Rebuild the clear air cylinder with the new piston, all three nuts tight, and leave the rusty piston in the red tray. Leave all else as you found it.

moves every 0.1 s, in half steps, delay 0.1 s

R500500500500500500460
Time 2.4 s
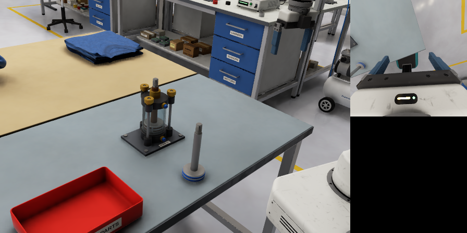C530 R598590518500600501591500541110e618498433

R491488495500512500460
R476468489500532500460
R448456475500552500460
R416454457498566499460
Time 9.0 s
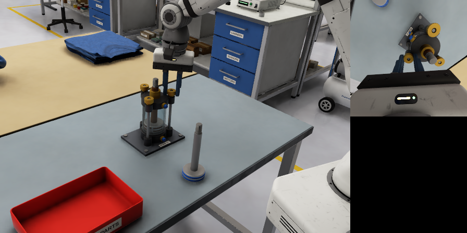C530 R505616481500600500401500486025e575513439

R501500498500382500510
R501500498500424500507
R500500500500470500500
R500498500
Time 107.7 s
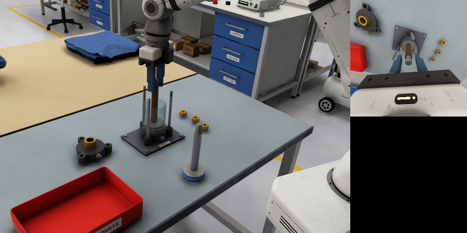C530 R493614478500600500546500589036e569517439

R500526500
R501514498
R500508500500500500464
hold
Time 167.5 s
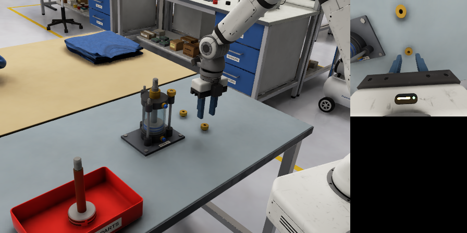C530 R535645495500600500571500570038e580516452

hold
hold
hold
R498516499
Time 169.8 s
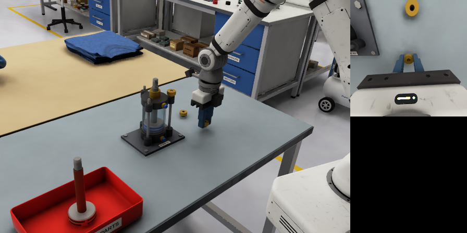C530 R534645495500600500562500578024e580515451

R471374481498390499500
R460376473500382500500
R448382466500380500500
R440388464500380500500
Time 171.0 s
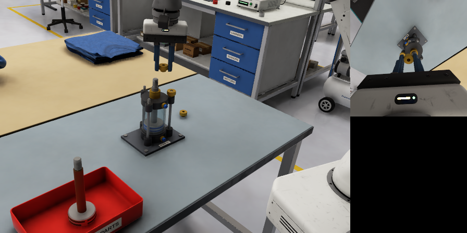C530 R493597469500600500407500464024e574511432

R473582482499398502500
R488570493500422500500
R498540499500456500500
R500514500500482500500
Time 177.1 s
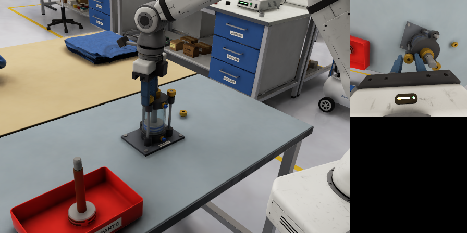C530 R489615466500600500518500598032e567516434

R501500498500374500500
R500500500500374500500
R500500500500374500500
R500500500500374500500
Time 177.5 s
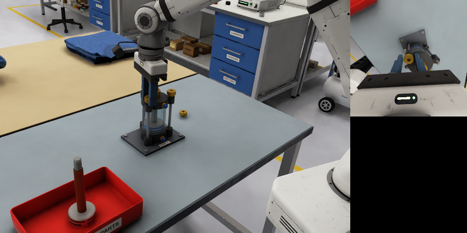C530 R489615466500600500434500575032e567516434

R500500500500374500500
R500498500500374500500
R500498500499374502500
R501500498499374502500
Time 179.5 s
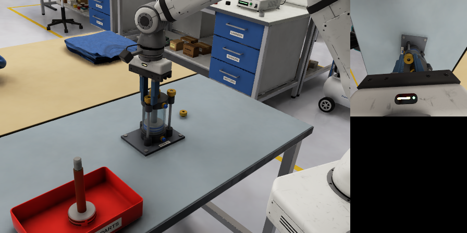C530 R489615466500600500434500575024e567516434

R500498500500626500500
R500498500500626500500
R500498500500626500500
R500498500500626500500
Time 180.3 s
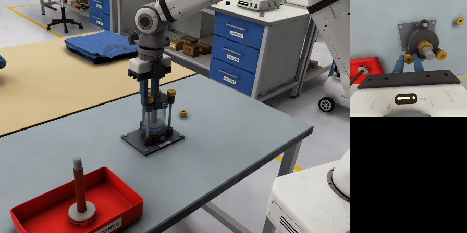C530 R489615466499600500588501548024e567516434

R500498500500626500500
R500498500500626500500
R500498500498626499500
R500498500498626499500
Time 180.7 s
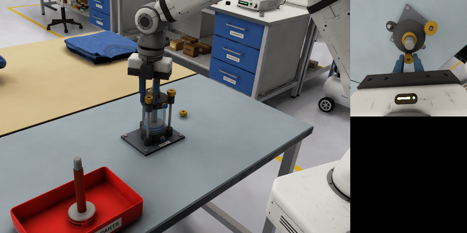C530 R489615466499600500592501461024e567516434

R500498500500626500500
R500498500501618498500
R500498500498578499500
hold
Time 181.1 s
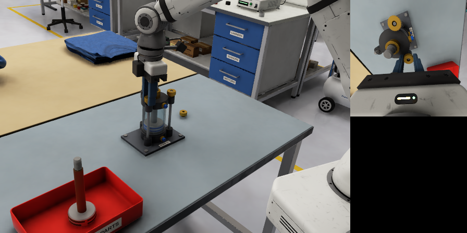C530 R489615466500600500532500405024e567516434

hold
R500498500500500500500
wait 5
R500496500
hold
hold
R500496500500500500510
R500496500500500500508
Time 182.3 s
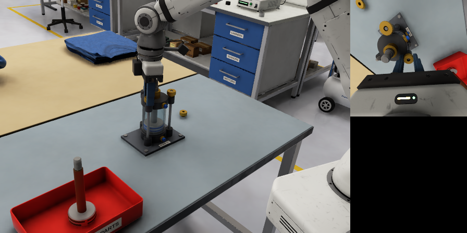C530 R489615466500600500526500404024e567516434

hold
hold
R500502500500472500500
R501500498500426500500
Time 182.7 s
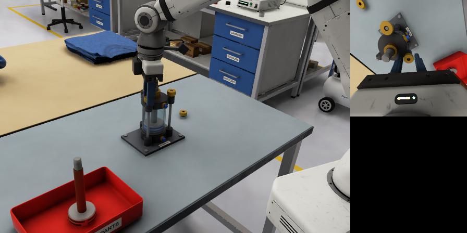C530 R489615466499600500528500404032e567516434

R501500498500390500500
R500500500500376500500
R500500500500374500500
R500500500500374500500
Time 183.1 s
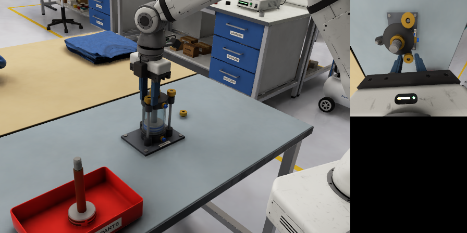C530 R489615466499600500587501450032e567516434

R500498500500374500500
R500500500500374500500
R502500501498374499500
R502500501500374500500
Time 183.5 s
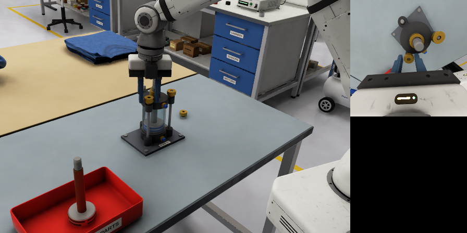C530 R489615466499600500593501537032e567516434

R500498500500374500500
R501498498500374500500
R500500500500374500500
R500500500500374500500
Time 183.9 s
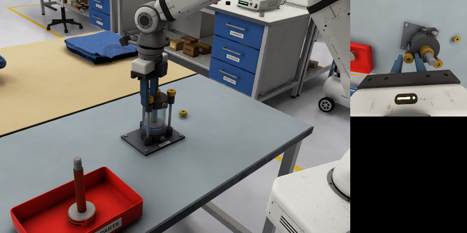C530 R489615466500600500529500596032e567516434

R500500500500374500500
R500500500500374500500
R500500500500374500500
R500500500500374500500
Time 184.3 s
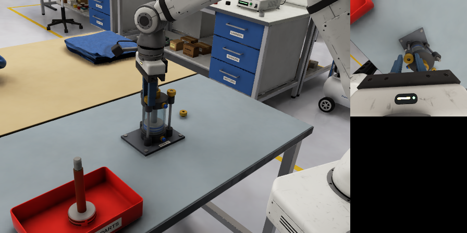C530 R489615466500600500443500582032e567516434

R500498500500374500500
R500498500500374500500
R500498500499374502500
R501500498499374502500
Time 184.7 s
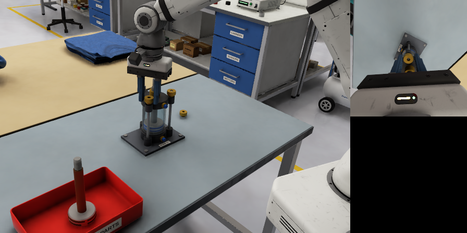C530 R489615466500600500400500506032e567516434

R500500500500374500500
R500500500500374500500
R500500500500400500468
R502500501500448500500
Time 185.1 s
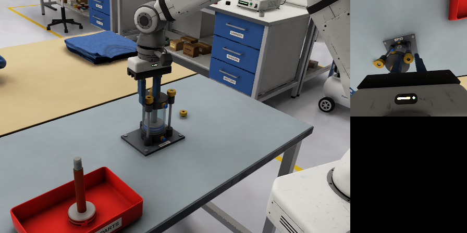C530 R489615466500600500432500426032e567516434

hold
hold
R500500500500528500500
R500500500500576500500
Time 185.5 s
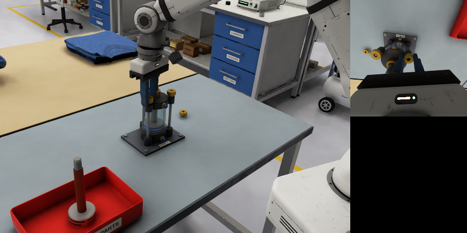C530 R489615466500600500437500422025e567516434

R500500500500612500500
R500500500500624500500
R500500500500626500500
R500500500500626500500
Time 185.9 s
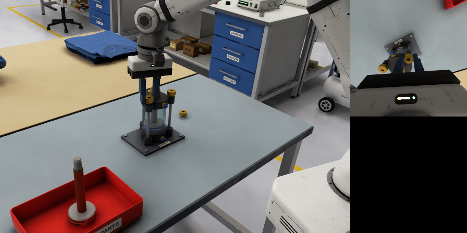C530 R489615466500600500401500483025e567516434

R500500500500626500500
R500500500501626498500
R500500500501626498500
R500500500500626500500
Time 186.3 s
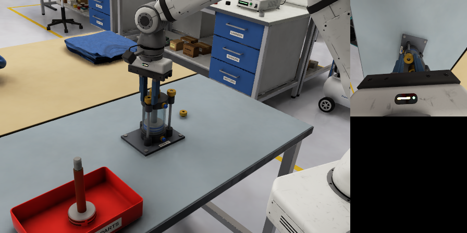C530 R489615466500600500434500575025e567516434

R500500500500626500500
R500500500500626500500
R500500500500626500500
R500500500500626500500
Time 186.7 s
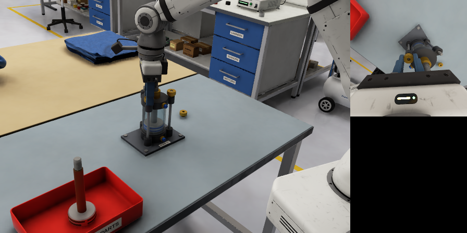C530 R489615466499600500506500600025e567516434

R500500500500626500500
R500500500500626500500
R500500500500626500500
R500500500500626500500
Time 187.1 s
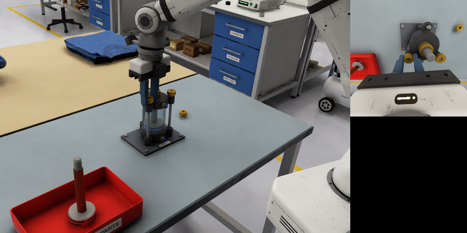C530 R489615466499600500582501557025e567516434

R500500500498626499500
R500500500498626499500
R500500500500626500500
R500500500501626498500
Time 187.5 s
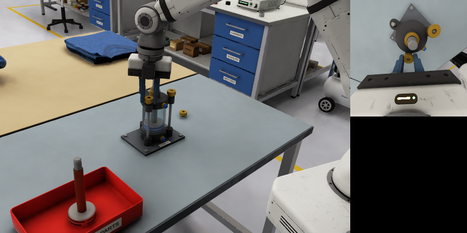C530 R489615466499600500592501461025e567516434

R500500500501626498500
R500500500501626498500
R500500500500626500500
R500500500500626500500
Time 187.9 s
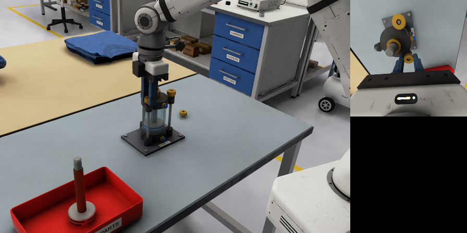C530 R489615466500600500538500407025e567516434

R500500500500600500510
R500500500500552500507
hold
hold
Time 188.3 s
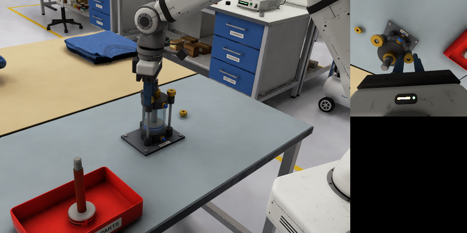C530 R489615466500600500482500402032e567516434

R500498500500472500500
R500498500500426500500
R500500500500390500500
R500500500500376500500
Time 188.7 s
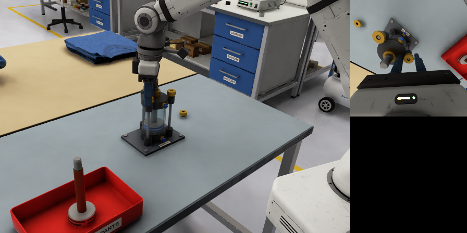C530 R489615466500600500515500401032e567516434

R501500498500374500500
R501498498500374500500
R500500500498374499500
R500500500498374499500
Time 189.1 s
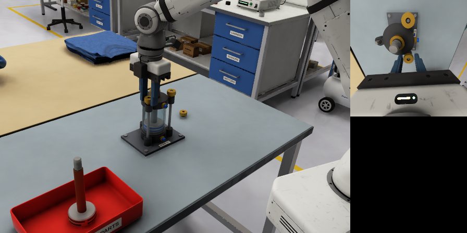C530 R489615466500600500587501450032e567516434

R500500500500374500500
R500498500499374502500
R500498500500374500500
R502500501500374500500
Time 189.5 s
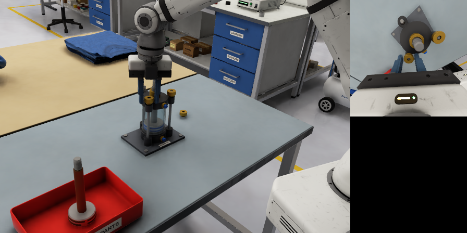C530 R489615466500600500588500547032e567516434

R500500500500374500500
R500500500500374500500
R500500500500374500500
R500500500500374500500
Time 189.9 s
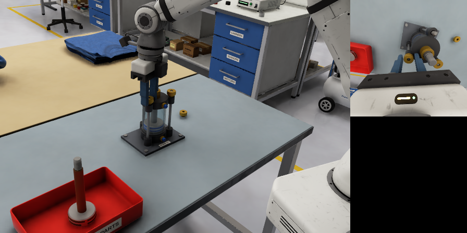C530 R489615466500600500529500596032e567516434

R500498500500374500500
R500500500500374500500
R500500500500374500500
R501500498500374500500
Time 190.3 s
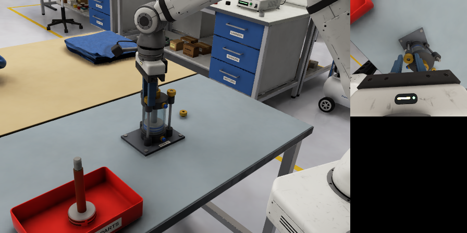C530 R489615466500600500443500582032e567516434

R500500500500374500500
R500500500500374500500
R500500500500374500500
R500498500500374500500
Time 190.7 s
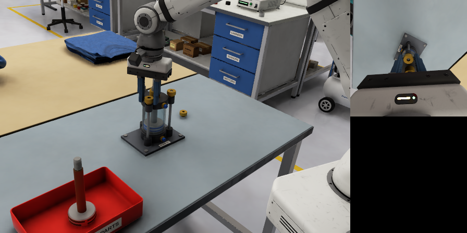C530 R489615466500600500400500506032e567516434

R500498500499400502500
R500500500499448502500
R502500501500486500500
hold
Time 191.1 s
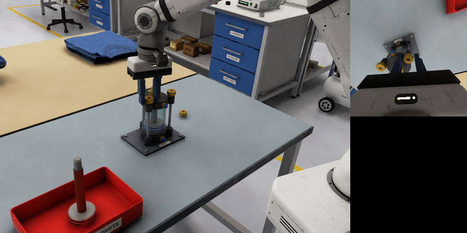C530 R489615466499600500413499451032e567516434

hold
R501500498500500500468
hold
hold
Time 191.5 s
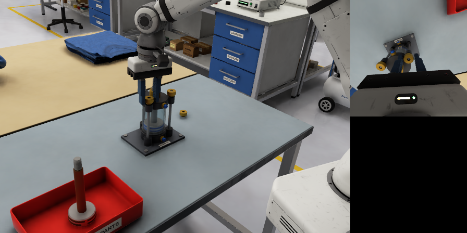C530 R489615466500600500413500451026e567516434

hold
R500500500500528500500
R500500500500576500500
R500500500500610500500
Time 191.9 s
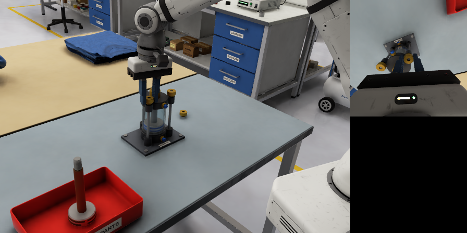C530 R489615466500600500407500464025e567516434

R500500500500624500500
R500500500500626500500
R500500500500626500500
R500500500500626500500
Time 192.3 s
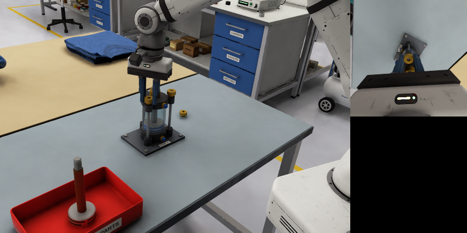C530 R489615466499600500413500548025e567516434

R500500500500626500500
R500500500501626498500
R500500500501626498500
R500500500500626500500
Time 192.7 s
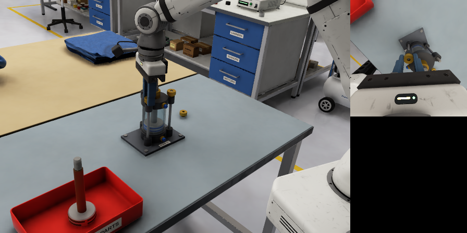C530 R489616466500600500483500599025e567516434

R500500500500626500500
R500500500500626500500
R500500500500626500500
R500500500500626500500
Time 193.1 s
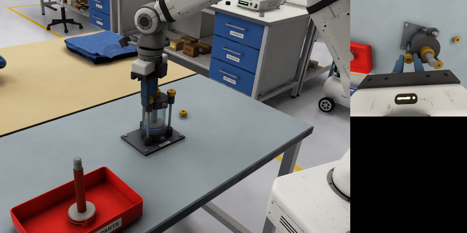C530 R489616466500600500567500574025e567516434

R500500500500626500500
R500500500500626500500
R500500500501626498500
R500500500501626498500
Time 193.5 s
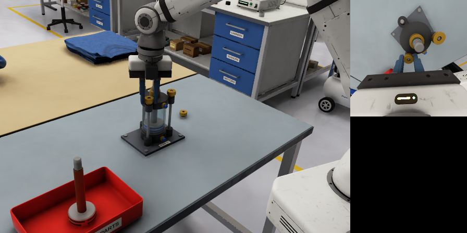C530 R489616466499600500599501483025e567516434

R500500500500626500500
R500500500500626500500
R500500500500626500500
R500500500500626500500
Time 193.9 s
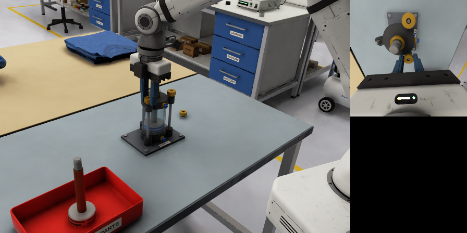C530 R489616466499600500557500418025e567516434

R500500500500626500500
R500500500500600500510
R500500500500552500507
hold
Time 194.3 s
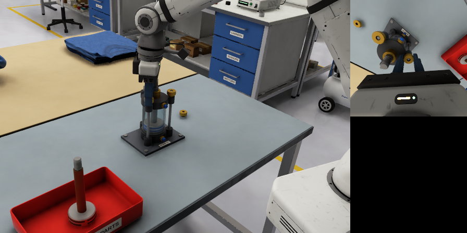C530 R489616466499600500484500401026e567516434

hold
R500500500498474499500
R500500500498426499500
R500500500500388500500
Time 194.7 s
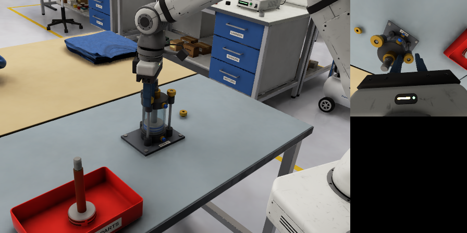C530 R489616466500600500495499400033e567517434

R501498498502374501500
R501498498500374500500
R500500500500374500500
R499500502500374500500
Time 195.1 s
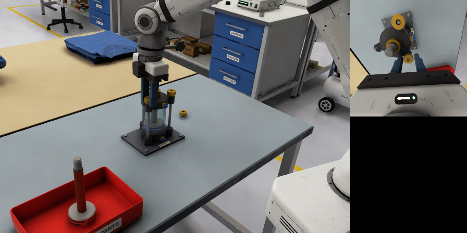C530 R489616466500600500574500432032e567516434

R500500500500374500500
R500498500498374499500
R500500500498374499500
R500500500500374500500
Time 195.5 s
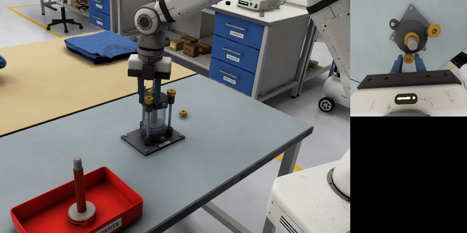C530 R489616466500600500599500516032e567517434

R501500498499374502500
R501498498500374500500
R500500500500374500500
R500500500500374500500
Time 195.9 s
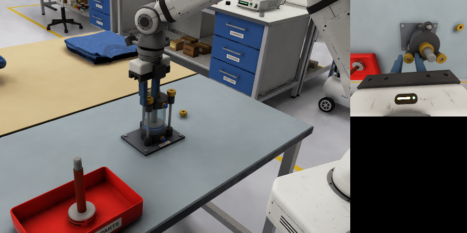C530 R489616466500600500549500587032e567516434

R500500500500374500500
R500500500500374500500
R500500500500374500500
R500500500500374500500
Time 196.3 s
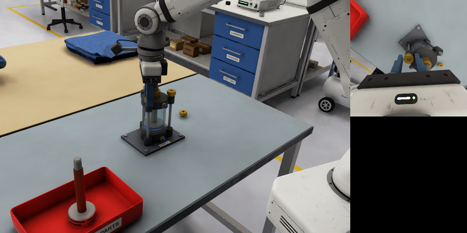C530 R489616466500600500462500593032e567516434

R500498500500374500500
R500498500500374500500
R500500500500374500500
R500500500500374500500
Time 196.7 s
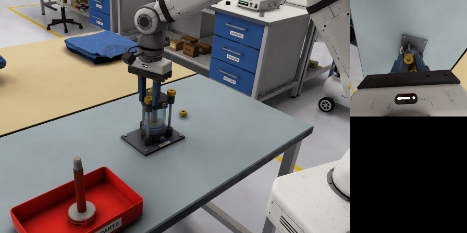C530 R489616466500600500404500528032e567516434

R500500500500374500500
R500500500500402500468
R500500500500450500500
hold
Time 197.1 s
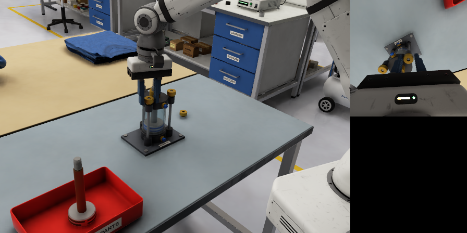C530 R489616466500600500411500454032e567517434

hold
R500498500500500500500
hold
R500498500500526500500
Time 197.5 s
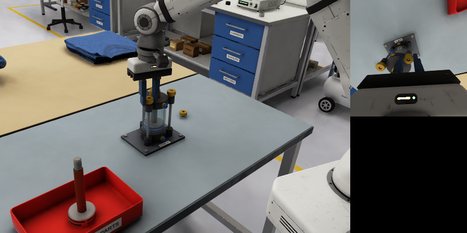C530 R489616466500600500413500452025e567517434

R500498500500576500500
R500498500500612500500
R500498500500624500500
R500498500500626500500
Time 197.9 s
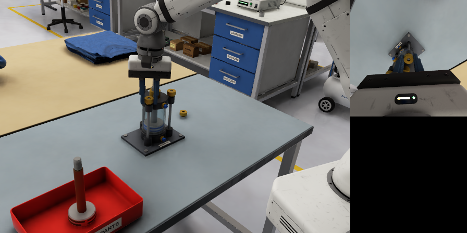C530 R489616466500600500401500517025e567517434

R500498500500626500500
R500498500500626500500
R500498500500626500500
R500498500501626498500
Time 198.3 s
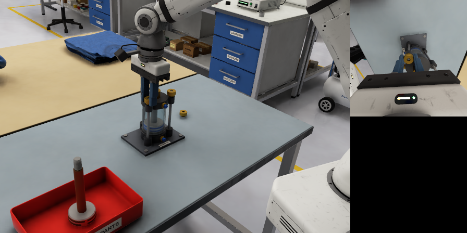C530 R489616466500600500452500588025e567516434

R500498500501626498500
R500498500500626500500
R500498500500626500500
R500498500501626498500
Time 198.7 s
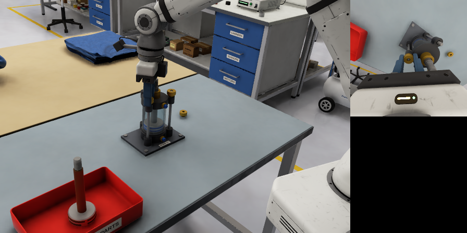C530 R489616466500600500539501592025e567517434

R500498500501626498500
R500498500501626498500
R500498500503626499500
R500498500501618498500
